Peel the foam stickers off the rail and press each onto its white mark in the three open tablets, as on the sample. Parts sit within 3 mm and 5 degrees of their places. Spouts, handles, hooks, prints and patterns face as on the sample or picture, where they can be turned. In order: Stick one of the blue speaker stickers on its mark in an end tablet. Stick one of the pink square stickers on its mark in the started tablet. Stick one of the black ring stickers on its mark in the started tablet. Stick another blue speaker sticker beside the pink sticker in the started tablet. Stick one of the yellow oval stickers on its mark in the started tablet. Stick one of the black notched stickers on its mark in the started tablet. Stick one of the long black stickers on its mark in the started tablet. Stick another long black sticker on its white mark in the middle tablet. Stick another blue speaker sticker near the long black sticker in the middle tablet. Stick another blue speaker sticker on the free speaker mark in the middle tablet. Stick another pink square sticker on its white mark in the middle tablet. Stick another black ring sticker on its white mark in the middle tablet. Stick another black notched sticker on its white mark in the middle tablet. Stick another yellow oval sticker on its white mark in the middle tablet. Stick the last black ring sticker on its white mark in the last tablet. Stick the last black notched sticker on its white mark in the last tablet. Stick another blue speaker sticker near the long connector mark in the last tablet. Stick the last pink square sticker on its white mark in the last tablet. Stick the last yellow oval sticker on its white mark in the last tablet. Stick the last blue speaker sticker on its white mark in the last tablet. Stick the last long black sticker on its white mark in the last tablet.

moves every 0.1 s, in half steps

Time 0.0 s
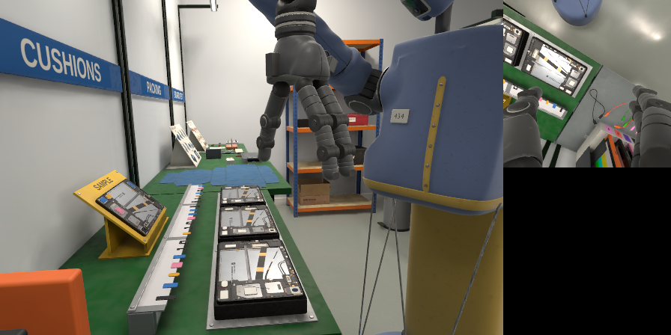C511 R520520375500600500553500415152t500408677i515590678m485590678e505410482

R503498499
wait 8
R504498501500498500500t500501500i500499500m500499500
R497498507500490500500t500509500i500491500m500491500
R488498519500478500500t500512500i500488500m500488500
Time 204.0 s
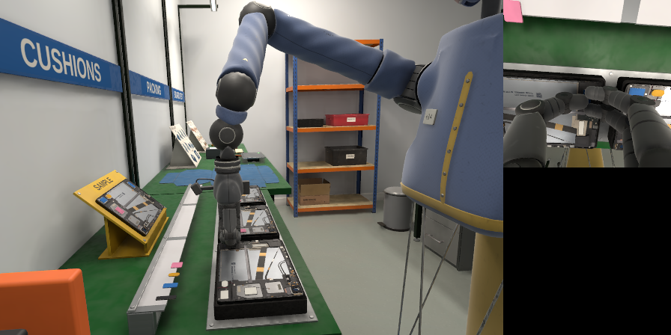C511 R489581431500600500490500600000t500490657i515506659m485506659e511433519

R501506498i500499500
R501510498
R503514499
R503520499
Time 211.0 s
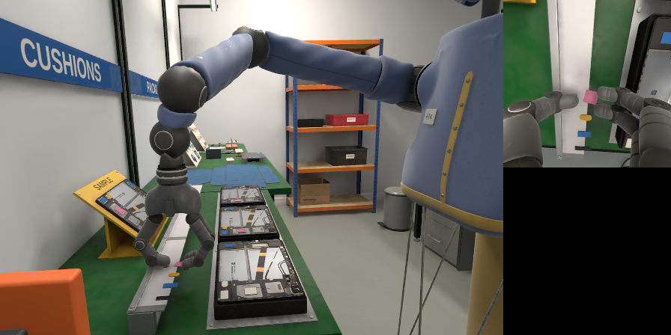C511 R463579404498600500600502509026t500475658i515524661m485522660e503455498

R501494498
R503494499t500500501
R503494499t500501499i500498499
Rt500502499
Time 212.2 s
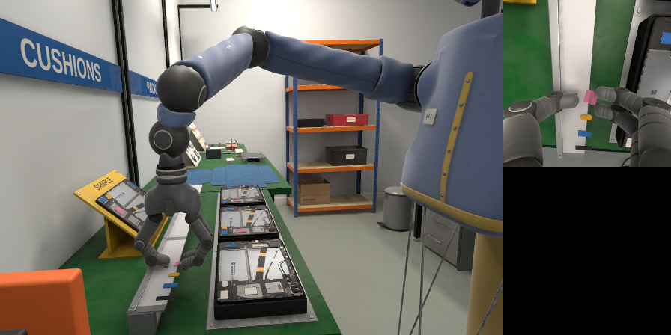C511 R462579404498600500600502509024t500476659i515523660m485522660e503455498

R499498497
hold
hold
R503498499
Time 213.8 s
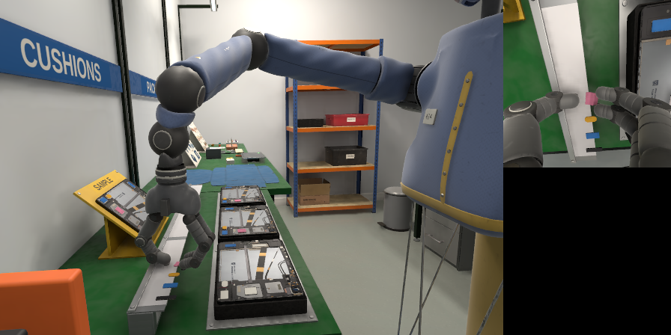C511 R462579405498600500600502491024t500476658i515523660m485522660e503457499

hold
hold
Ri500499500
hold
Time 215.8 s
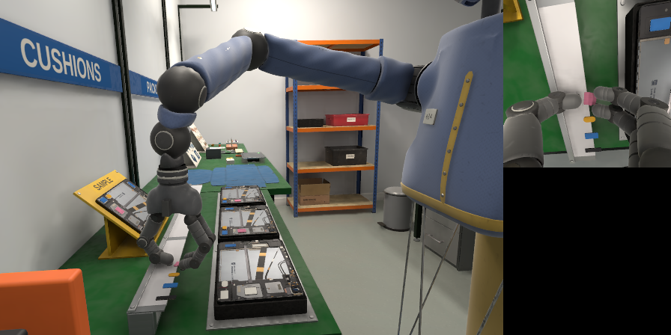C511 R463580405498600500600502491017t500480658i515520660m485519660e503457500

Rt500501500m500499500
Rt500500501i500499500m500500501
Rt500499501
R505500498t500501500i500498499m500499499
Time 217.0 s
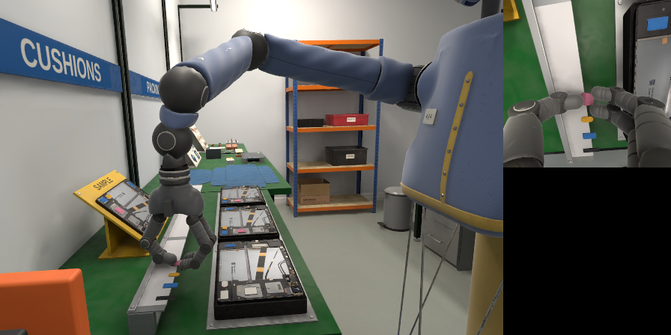C511 R464580404498600500600502491010t500483657i515515659m485515659e503457500

hold
R503498499t500500501
R503494499t500499501m500501500
R501490498
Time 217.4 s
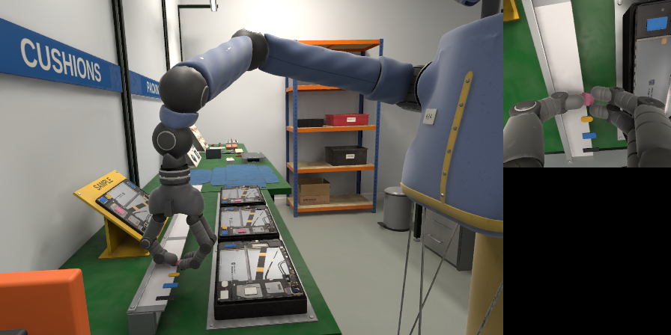C511 R464580404498600500600502491009t500484657i515515659m485515659e503457500

R501486498
R503486499i500501500
hold
Rt500499501
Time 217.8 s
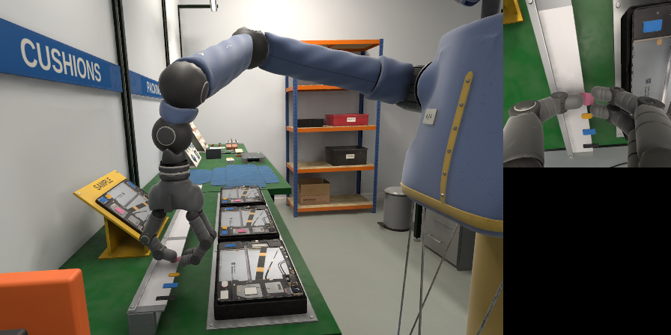C511 R464578404498600500600502491010t500483658i515516660m485516659e503456500

hold
hold
R501490498
R503484497502502501500
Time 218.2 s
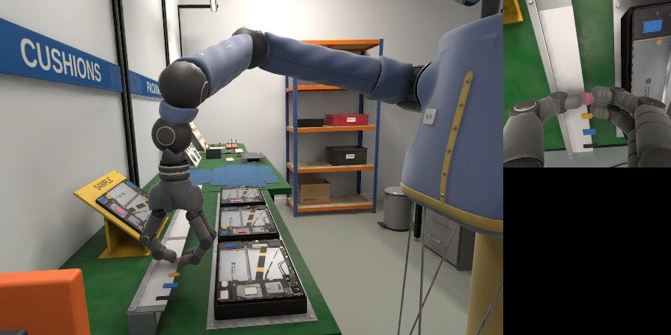C511 R464577404498600500600502491011t500483659i515516660m485516659e503455500

R511484494500510500500m500500501
R523486485500522500500
R540486475500540500500e501502486
R556488462500558500500e507486472
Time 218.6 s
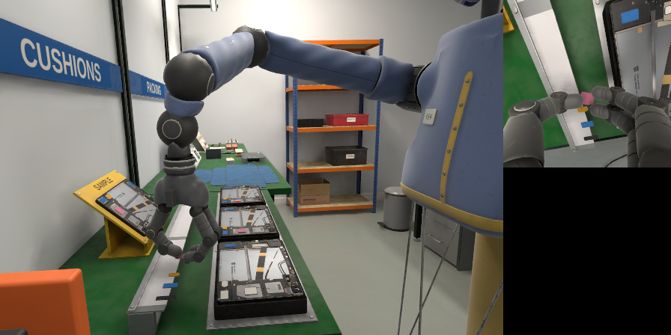C511 R468574401498600501596502473011t500482659i515516660m485516660e504454499

R568490458500572500500e505494472
R574492454501578498500e498518471
R577496453499580497500e495534474
R573496456498578499500e494536476
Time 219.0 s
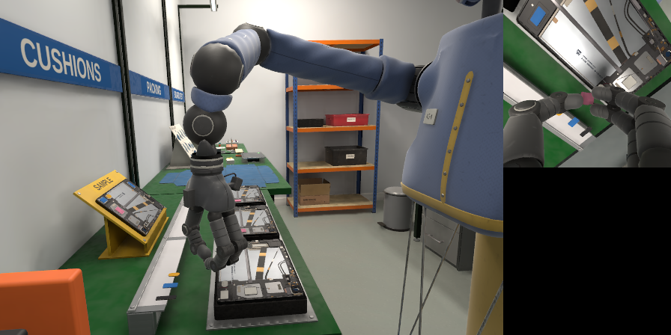C511 R484573392499600501565502424011t500482659i515516660m485516660e504456493

R571496457498574499500e501512470
R566496457498570499500e514470458
R554496466501558498500e515468461
R537498478501540498500e507490477
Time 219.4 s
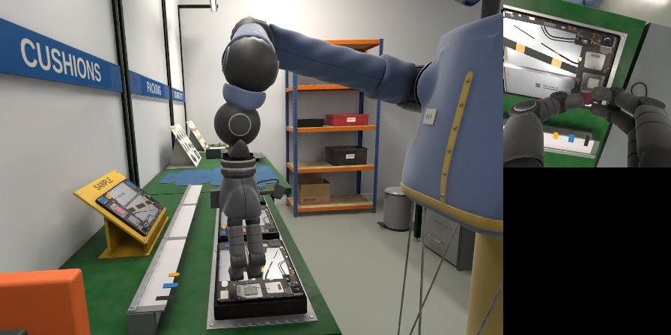C511 R498572383499600501519501402011t500482659i515516660m485516660e506452485

R518500488498522499500
hold
R503498499
hold
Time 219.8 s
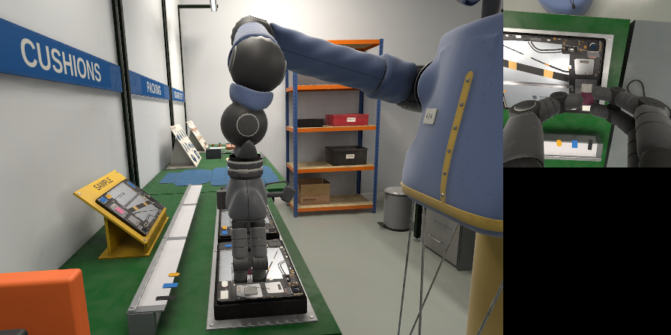C511 R500572382500600500509500400011t500482659i515516660m485516660e506453484

hold
R504506501500502500500
R504514501500504500500
R504522501500506500500
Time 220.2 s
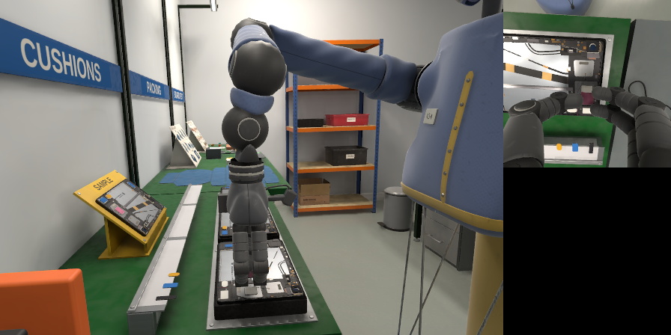C511 R500575382500600500507500400011t500482659i515516660m485516660e506454485

R504526501500506500500
R504522501500504500500
R502516501
R503512499
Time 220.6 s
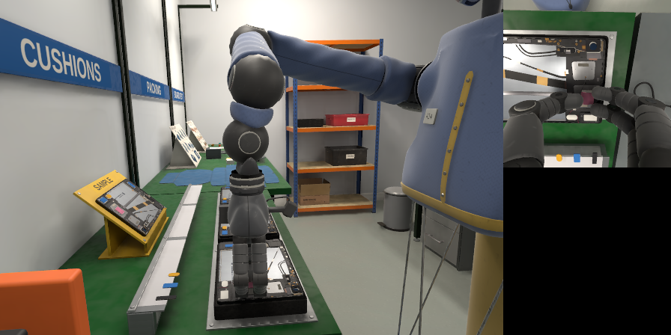C511 R501580383500600500505500400011t500482659i515516660m485516660e505458485

R503506499
R503502499
hold
hold
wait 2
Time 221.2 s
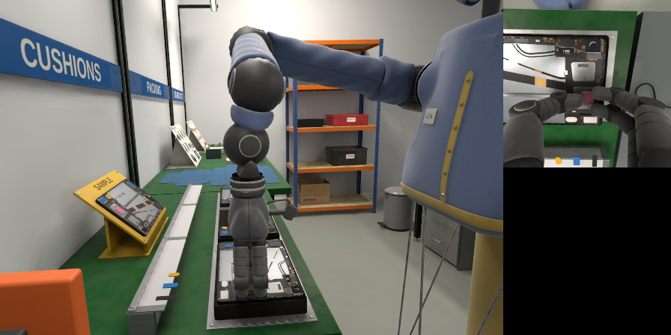C511 R501581383500600500505500400011t500482659i515516660m485516660e504459485

Rm500501500
Rt500499500i500501501
hold
Rt500499500m500501500
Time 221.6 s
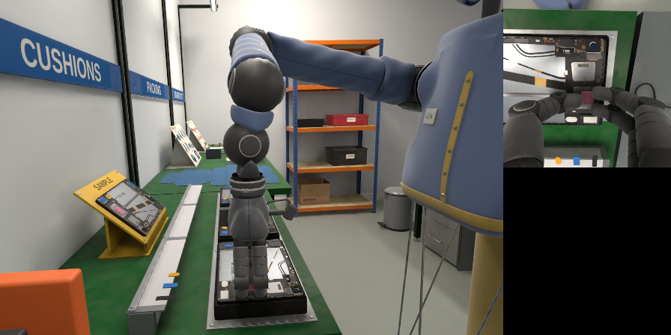C511 R501581383500600500505500400013t500482659i515517660m485517660e504459485

Ri500501500
hold
hold
hold
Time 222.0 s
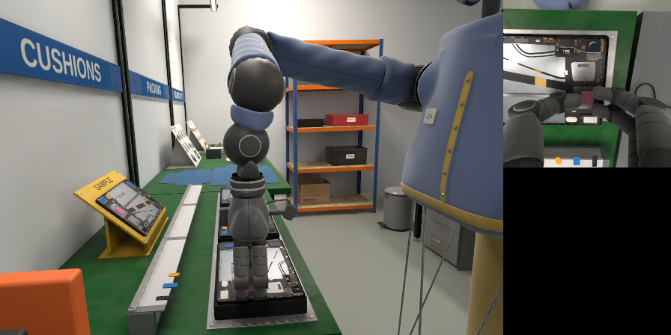C511 R501581383500600500505500400014t500481659i515518660m485517660e504459485

R501498498500490500500
R501500498500482500500
R503502499500488500500
R503504499500496500500
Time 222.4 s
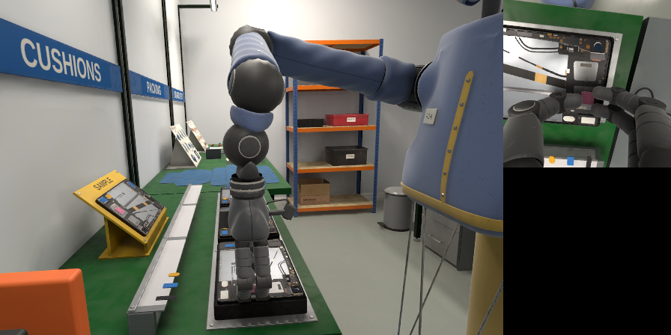C511 R501581382500600500513500401014t500481659i515518660m485517660e505459484

hold
hold
Rt500497500i500503500m500503500
hold
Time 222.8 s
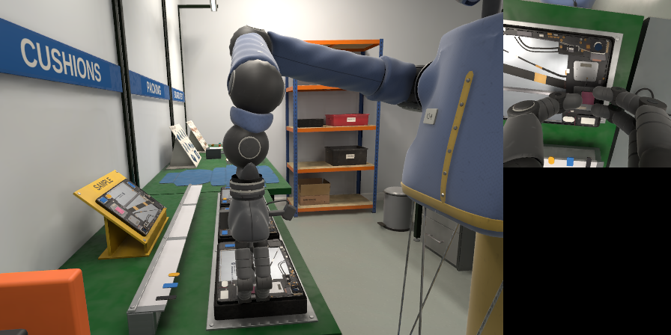C511 R501581382500600500513500401016t500480658i515519660m485518660e505459484

Rt500497500i500503500m500503500
Rm500503500
Ri500502500
hold
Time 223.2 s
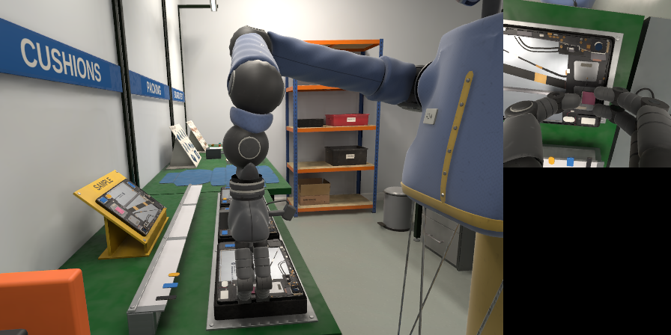C511 R501581383500600500513500401020t500478658i515520660m485521660e505459484

Rt500499501
Ri500500501m500500501
Rt500501500i500499500m500499500
Rt500504499i500498499m500498499
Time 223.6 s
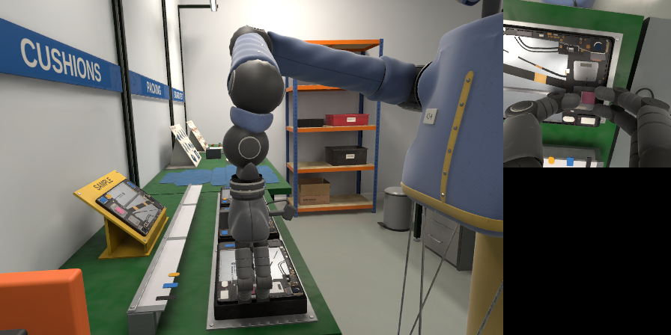C511 R501581382500600500513500401020t500479658i515521660m485521660e505459484

R502496501t500506497i500496498m500496498
R502492501t500504498
R502492501t500497501i500500501m500500501
R501494503i500500501
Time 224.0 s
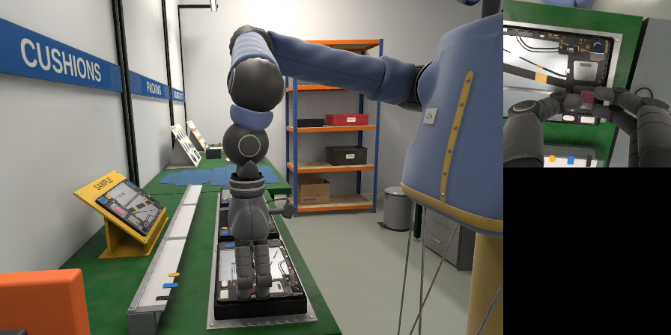C511 R501581383500600500513500401016t500481657i515520660m485518659e505458485

hold
R502498501t500499501i500499500
hold
Ri500498499
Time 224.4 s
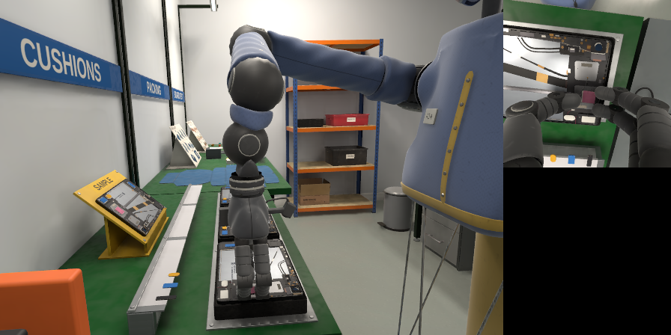C511 R501580383500600500513500401019t500479659i515521661m485519660e505458485

hold
Ri500497499
R502498501
Ri500497498
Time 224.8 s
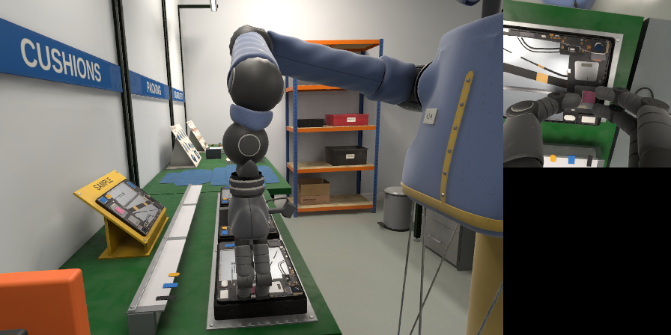C511 R501580383500600500513500401019t500479659i515521661m485519660e505458485

Ri500496498
hold
Ri500496498
hold
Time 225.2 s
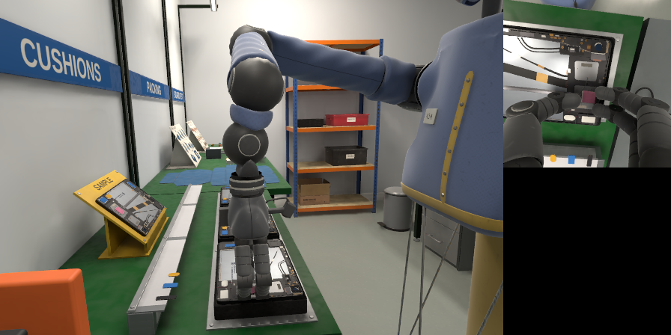C511 R501580383500600500513500401019t500479659i515521661m485519660e505458485

R501498503t500496500i500500498m500504500
R502498507
R501498509i500500498
hold
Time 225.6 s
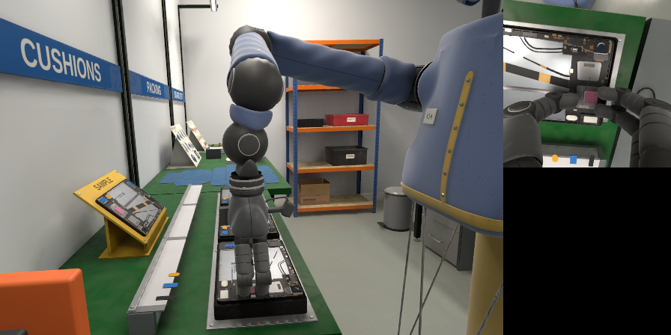C511 R500580384500600500513500401026t500475659i515525660m485523660e504458486

Rm500501500
Ri500496498
hold
R501498503t500497500i500499498m500504500
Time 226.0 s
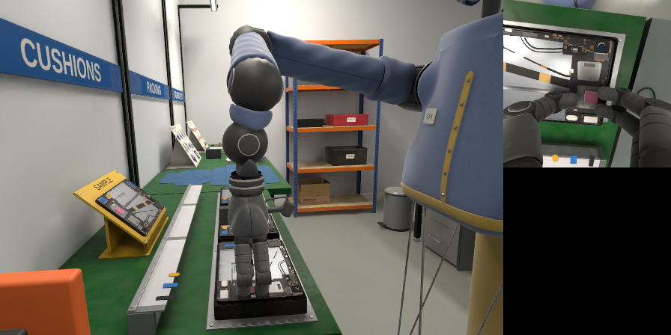C511 R500580384500600500513500401027t500475659i515525660m485523660e504458486

R502496505e501494503
R502494507i500499498
Rm500501500
Ri500498499
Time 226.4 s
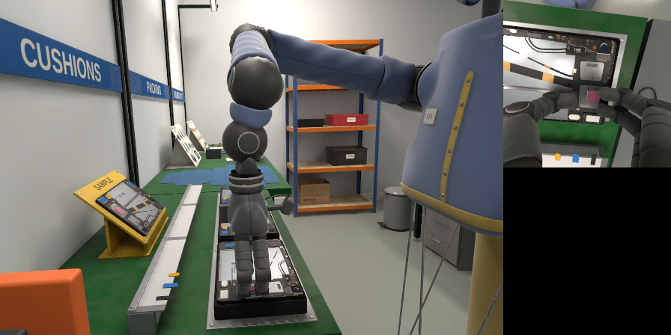C511 R500580385500600500513500401032t500472659i515527659m485527660e505457487

hold
hold
R501496503t500496500i500503501m500504500
R502494505i500504501
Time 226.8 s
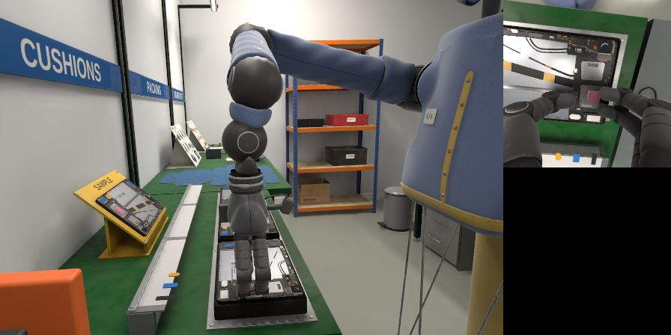C511 R500579386500600500513500401036t500470659i515528659m485529660e505457487

Ri500504501
R502498501
Ri500501501
R501498498
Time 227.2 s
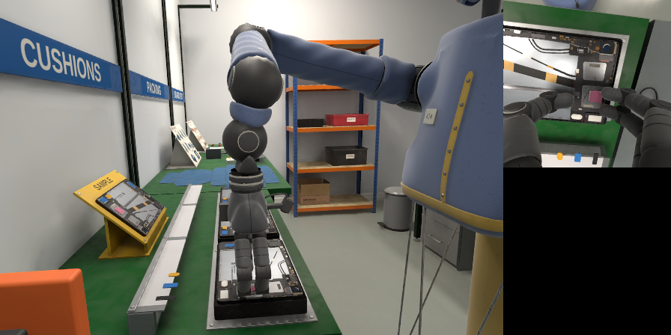C511 R500579386500600500513500401041t500468658i515531660m485531660e504456488

hold
Ri500499500
R502498501t500497500i500503500m500503500
R500498504
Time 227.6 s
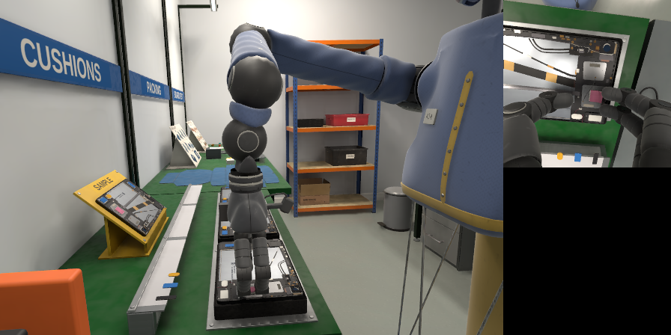C511 R500579386500600500513500401044t500466658i515533660m485532660e504456488

R500498504
hold
hold
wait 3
R503500497t500503500i500496500m500495500
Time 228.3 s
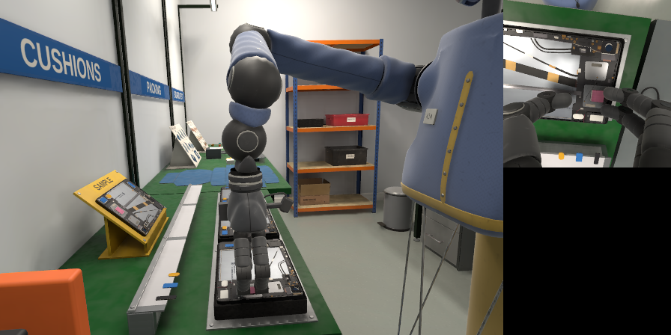C511 R500579387500600500513500401046t500465658i515534660m485534660e504456489

R504502495
R505502493t500503500i500495500m500495500
R504500491t500506500i500495500m500495500
R504498489i500495500m500495500
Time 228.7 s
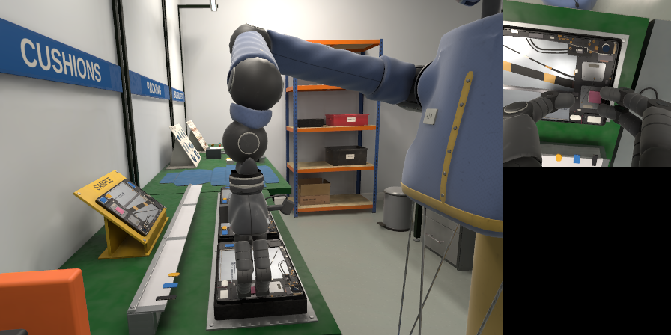C511 R500580385500600500513500401034t500471658i515528660m485527660e504457487

R504498489i500495500m500495500
R502498490t500502500i500495500m500495500
R502498490t500502500i500495500m500495500
R504498491t500503500i500495500m500495500
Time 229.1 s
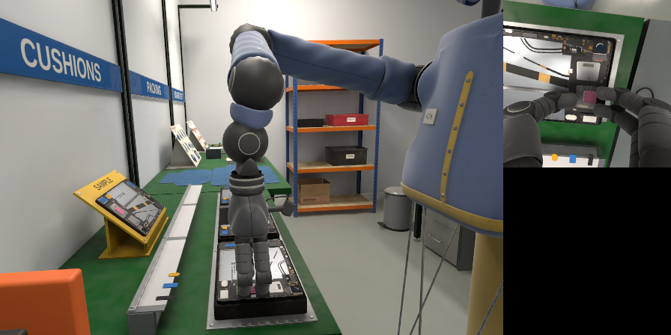C511 R501580383500600500513500401025t500474659i515522660m485521660e505457485

R503498493t500504500i500495500m500495500
R502498494t500504500i500495500m500495500
Rt500504500i500495500m500495500
R503500497t500504500i500495500m500495500
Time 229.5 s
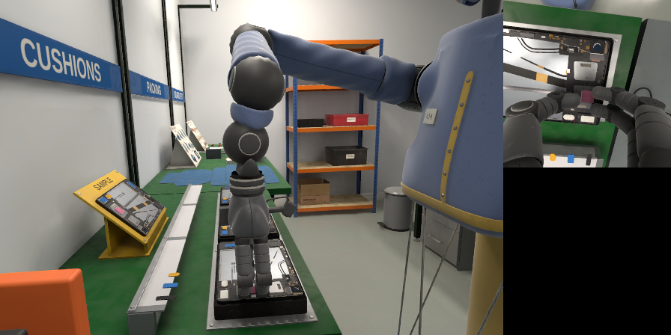C511 R501580383500600500513500401014t500479659i515516660m485515660e505457484

Rt500504500i500495500m500495500
Rt500505500i500495500m500495500
Rt500505500i500495500m500495500
R501500498t500505500i500494500m500495500
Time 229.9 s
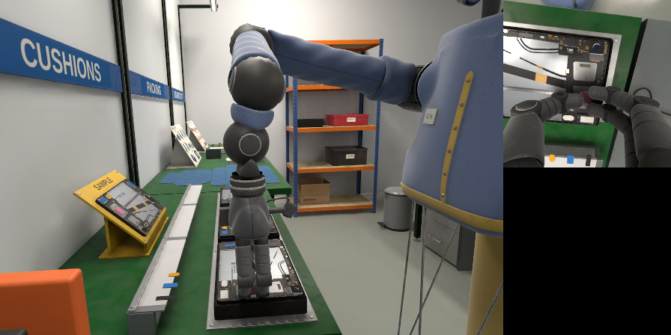C511 R501580382500600500513500401003t500484659i515510661m485509660e505458484

R501502498t500505500m500497500
R503506499t500505500
R503510499t500505500
R503516499t500501499i500499499m500499499
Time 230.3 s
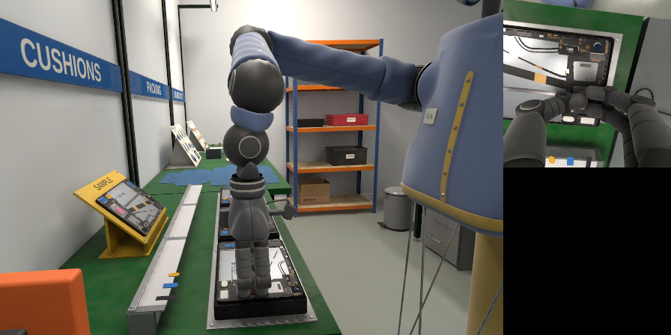C511 R501581383500600500513500401000t500489658i515507660m485507660e505458484

R503520499t500502499i500497499m500497499
R503508497t500503498i500496498m500496498
R503492499
R503488497
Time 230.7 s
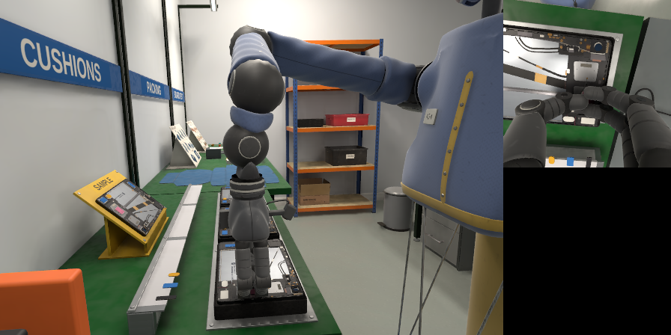C511 R501581382500600500513500401000t500490657i515504658m485504658e505459484

R503490499i500499500
R502496505
R500500511
R501508509t500502499e499502504
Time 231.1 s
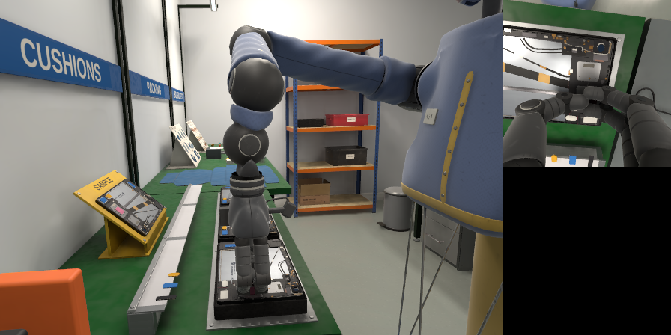C511 R501581384500600500513500401000t500491657i515504659m485504658e504458486

R501514503
R503500499
R503490499t500501500m500500501
R501488498t500502500m500499500
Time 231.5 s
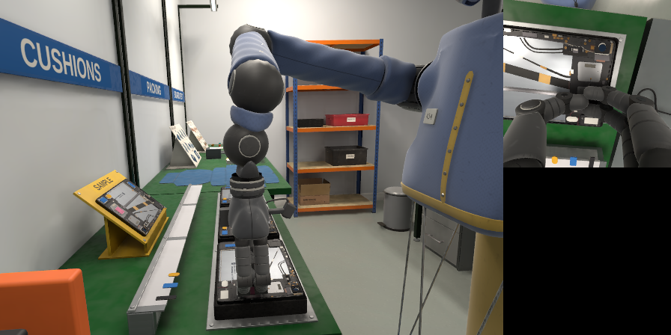C511 R501581384500600500513500401000t500491657i515504659m485504659e505458486

R501492496t500502499
R504496484
R506500474t500502499
R506510481
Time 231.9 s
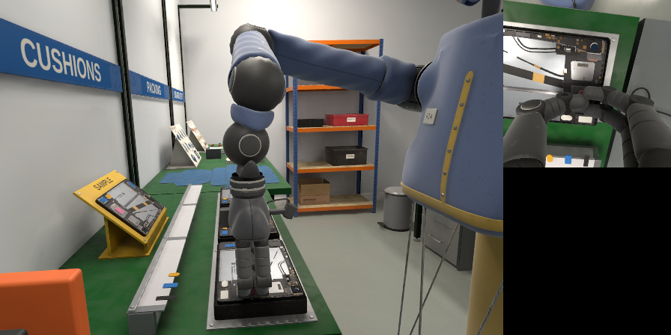C511 R501581381500600500513500401000t500491657i515504659m485504659e505458483

R503516493
R502510501t500499501i500501501m500501501
Rt500501500i500500501m500500501
Rt500502500i500499500m500499500
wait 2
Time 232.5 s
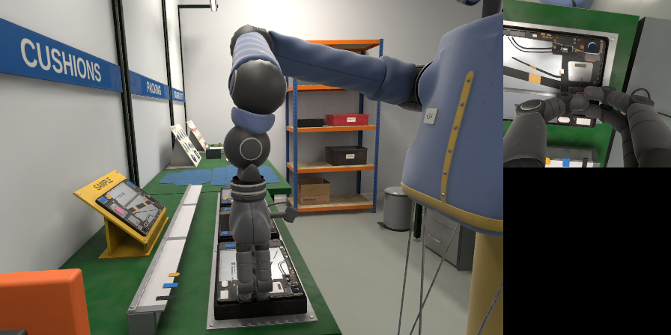C511 R501582380500600500513500401000t500491656i515504658m485504658e505459482

R502496501t500499500i500502500m500502500
R500484500500498500500t500494501i500508501m500508501
R498478499500490500500t500490502i500512502m500512502
R495480502500478500500m500511502
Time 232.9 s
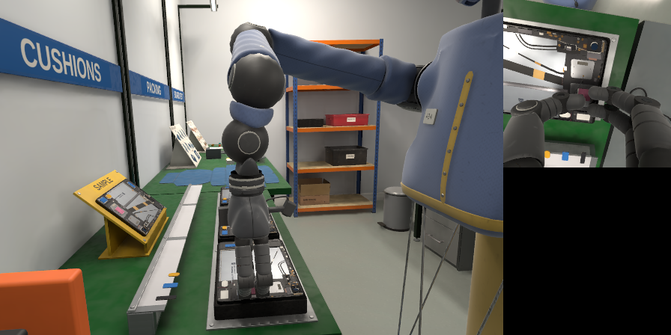C511 R501579381500600500519500402007t500484658i515513660m485513660e505457483

R485484505499460502500i500506501e507474498
R476486507501440503500e510466497
R470486510500424500500e510468497
R465490512500416500500e511466500
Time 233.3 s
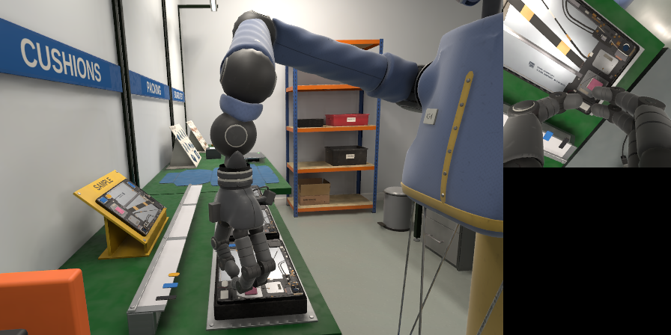C511 R495576383500600500563500423014t500481659i515517660m485518661e507450483

R463490513499412502500e512466498
R465488512499412502500e513462499
R465490512499412502500
R465492512499412502500
